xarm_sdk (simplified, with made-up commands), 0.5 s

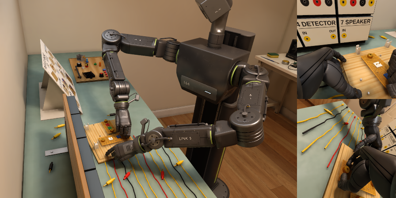R 455 -116 23, -1 -1 -100, 51 86 -2, 12, tips 14 23 90, 15 57 91, 5 37 62, -8 34 55, -17 33 50. L 552 -56 25, -19 -62 -76, -95 30 -1, 54, tips 14 7 102, 13 -82 105, 5 -36 62, -9 -33 56, -18 -33 51. Base. Camera 1036 514 679, -65 -58 -48, -69 72 8
right.set_servo_cartesian([454.7, -115.6, 23.0, -179.0, -0.1, 149.5])
right.set_gripper_position(122)
right.move_thumb(14.2, 22.5, 90.4)
right.move_index(14.5, 56.8, 91.4)
right.move_middle(5.3, 36.7, 62.3)
right.move_ring(-8.3, 33.7, 55.3)
right.move_little(-17.5, 32.8, 49.7)
left.set_servo_cartesian([551.7, -55.8, 25.4, -179.3, -40.1, -107.8])
left.set_gripper_position(564)
left.move_thumb(13.7, 7.1, 102.4)
left.move_index(13.1, -81.7, 105.4)
left.move_middle(5.4, -36.3, 62.2)
left.move_ring(-8.6, -33.4, 55.7)
left.move_little(-18.3, -32.9, 50.6)
base.move(0.0, 0.0, 0.0)

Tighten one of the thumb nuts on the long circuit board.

right.set_servo_cartesian([456.9, -114.9, 24.3, -179.9, -0.1, 162.0])
right.set_gripper_position(128)
right.move_thumb(14.3, 22.5, 90.4)
right.move_middle(5.3, 36.7, 61.6)
right.move_ring(-8.3, 33.8, 55.0)
right.move_little(-18.0, 32.9, 49.2)
left.set_servo_cartesian([550.9, -55.5, 22.0, -180.1, -39.9, -107.3])
left.set_gripper_position(538)
left.move_thumb(14.7, 7.1, 102.4)
left.move_index(11.7, -78.2, 106.1)
left.move_middle(5.4, -36.1, 62.7)
left.move_ring(-8.3, -33.4, 56.0)
left.move_little(-18.2, -32.9, 50.5)
